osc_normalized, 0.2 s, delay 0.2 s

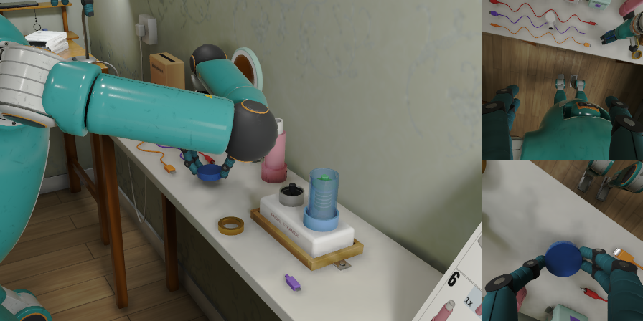R 464 -139 35, 0 0 -100, -45 89 0, 48, tips 0 -32 145, 12 32 146, -12 33 146. L 290 91 368, 1 0 -100, 0 -100 0, 126, tips 0 75 145, 12 -74 147, -12 -74 147. Camera -170 -1062 572, 56 72 -42, 79 -61 1

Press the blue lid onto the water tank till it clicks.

[0.009, -0.210, 0.178, 0.000, 0.000, 0.000, 0.48, 0.000, 0.000, 0.000, 0.000, 0.000, 0.000, 0.000, 0.000, 0.000, 0.000, 0.000, 0.000, 0.000, 0.000, 0.000, -1.00, 0.000, 0.000, 0.000, 0.000, 0.000, 0.000, 0.000, 0.000, 0.000]
